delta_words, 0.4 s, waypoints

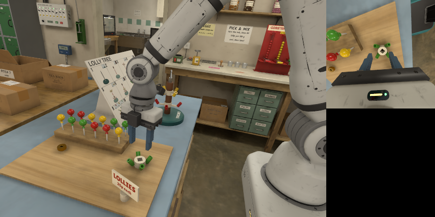R -42 331 465, -1 100 1, 88 1 -47, 49. Base. Camera 421, 3 42 91, 100 -8 0

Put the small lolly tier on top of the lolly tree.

R left 1 down 6 near 9 tipaway 0 B500500500
